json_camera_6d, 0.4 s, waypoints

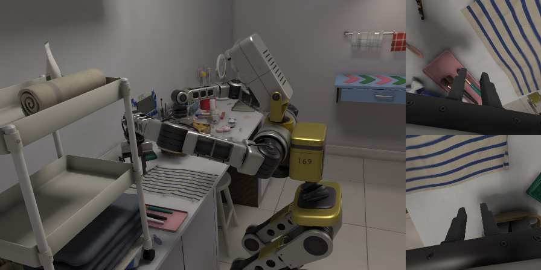R -102 34 1602, 0 97 25, -93 -10 36, 26. L -241 141 1339, 5 95 30, 95 -14 28, 26. Base. Camera 1492, -6 -93 -37
{"right": {"position": [-0.102, 0.034, 1.602], "rotation": [-0.377, 0.236, -0.896, -0.926, -0.096, 0.365], "gripper": 0.026}, "left": {"position": [-0.241, 0.141, 1.339], "rotation": [-0.308, -0.267, 0.913, 0.950, -0.141, 0.280], "gripper": 0.026}, "base": [0.000, 0.000, 0.000]}

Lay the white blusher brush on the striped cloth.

{"right": {"position": [-0.049, 0.019, 1.596], "rotation": [-0.375, 0.355, -0.856, -0.926, -0.098, 0.365], "gripper": 0.026}, "left": {"position": [-0.231, 0.156, 1.291], "rotation": [-0.582, -0.274, 0.766, 0.811, -0.264, 0.522], "gripper": 0.026}, "base": [0.000, 0.000, 0.000]}
